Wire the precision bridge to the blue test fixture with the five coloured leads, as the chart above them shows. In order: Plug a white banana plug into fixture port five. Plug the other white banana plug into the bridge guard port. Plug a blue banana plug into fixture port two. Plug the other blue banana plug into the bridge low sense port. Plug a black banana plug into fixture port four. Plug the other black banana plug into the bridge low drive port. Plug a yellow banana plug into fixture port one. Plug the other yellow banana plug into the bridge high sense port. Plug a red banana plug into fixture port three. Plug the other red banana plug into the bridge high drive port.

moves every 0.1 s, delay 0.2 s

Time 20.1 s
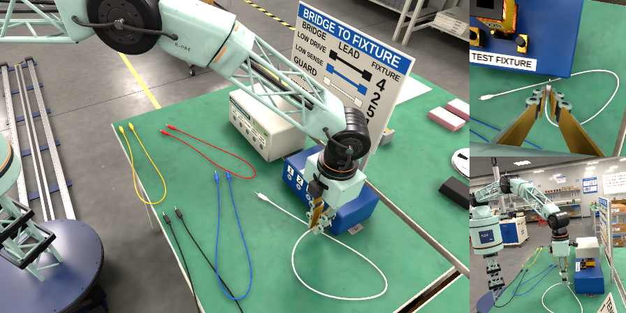C545 R559694377500600500551500414011e456552392

R506501505
R507500504
R508500504
R509501506
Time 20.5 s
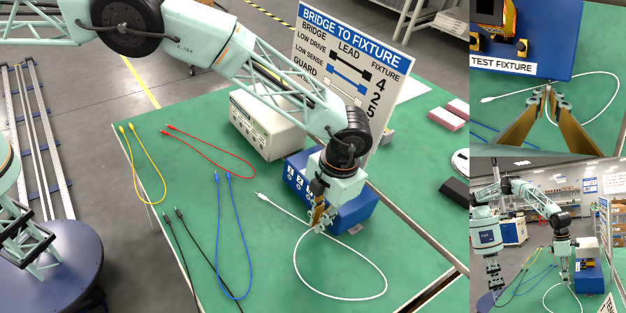C545 R561694379500600500550500413011e457555393

R512501507
R511500506
R509500505
R508500504
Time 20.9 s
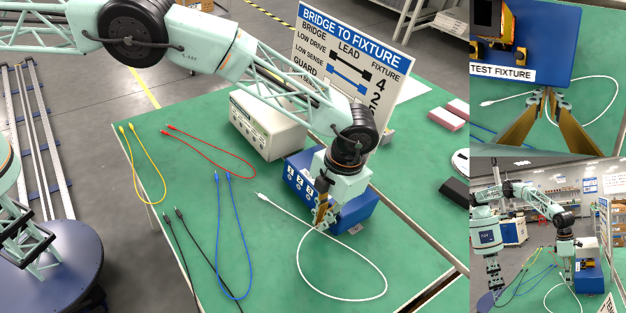C545 R563694380499600499550500413011e457563395

R506500503
hold
hold
R503500502
